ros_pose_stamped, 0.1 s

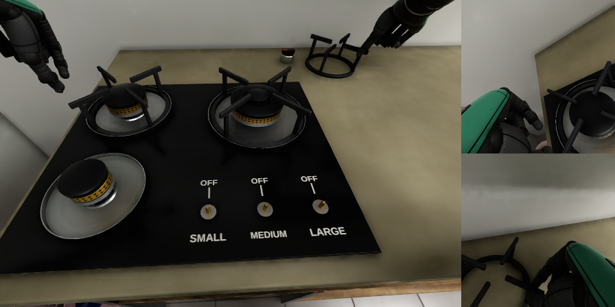R 746 -342 64, 23 25 -94, 73 -68 0, 0, tips 15 38 125, 16 59 125, 6 43 74, -10 40 66, -21 39 60. L 549 263 109, 0 0 -100, -97 -26 0, 13, tips 15 -27 124, 15 -66 126, 6 -43 74, -10 -40 66, -22 -39 59. Base. Camera 240 -2 285, 64 -2 -77, -2 -100 1
right_pose: {position: {x: 0.7456, y: -0.3416, z: 0.0642}, orientation: {x: -0.903, y: -0.394, z: -0.157, w: 0.071}}
right_gripper: {position: 0.0000}
right_thumb: {thumb_x: 0.0155, thumb_y: 0.0380, thumb_z: 0.1249}
right_index: {index_x: 0.0159, index_y: 0.0585, index_z: 0.1254}
right_middle: {middle_x: 0.0058, middle_y: 0.0435, middle_z: 0.0739}
right_ring: {ring_x: -0.0096, ring_y: 0.0404, ring_z: 0.0662}
right_little: {little_x: -0.0211, little_y: 0.0387, little_z: 0.0597}
left_pose: {position: {x: 0.5485, y: 0.2633, z: 0.1089}, orientation: {x: 0.794, y: -0.608, z: 0.000, w: 0.001}}
left_gripper: {position: 0.0127}
left_thumb: {thumb_x: 0.0147, thumb_y: -0.0270, thumb_z: 0.1244}
left_index: {index_x: 0.0150, index_y: -0.0664, index_z: 0.1256}
left_middle: {middle_x: 0.0063, middle_y: -0.0430, middle_z: 0.0738}
left_ring: {ring_x: -0.0101, ring_y: -0.0402, ring_z: 0.0660}
left_little: {little_x: -0.0217, little_y: -0.0390, little_z: 0.0592}
base: {forward: 0.0000, left: 0.0000, turn_left: 0.000}

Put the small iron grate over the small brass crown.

right_pose: {position: {x: 0.7431, y: -0.3416, z: 0.0647}, orientation: {x: -0.905, y: -0.388, z: -0.160, w: 0.069}}
right_thumb: {thumb_x: 0.0145, thumb_y: 0.0378, thumb_z: 0.1238}
right_index: {index_x: 0.0164, index_y: 0.0540, index_z: 0.1254}
right_middle: {middle_x: 0.0058, middle_y: 0.0434, middle_z: 0.0737}
right_ring: {ring_x: -0.0097, ring_y: 0.0406, ring_z: 0.0661}
right_little: {little_x: -0.0209, little_y: 0.0391, little_z: 0.0594}
left_pose: {position: {x: 0.5486, y: 0.2632, z: 0.1089}, orientation: {x: 0.794, y: -0.608, z: 0.000, w: 0.001}}
left_gripper: {position: 0.0128}
left_thumb: {thumb_x: 0.0148, thumb_y: -0.0271, thumb_z: 0.1240}
left_index: {index_x: 0.0149, index_y: -0.0666, index_z: 0.1252}
left_middle: {middle_x: 0.0063, middle_y: -0.0432, middle_z: 0.0741}
left_ring: {ring_x: -0.0103, ring_y: -0.0404, ring_z: 0.0655}
left_little: {little_x: -0.0211, little_y: -0.0389, little_z: 0.0589}
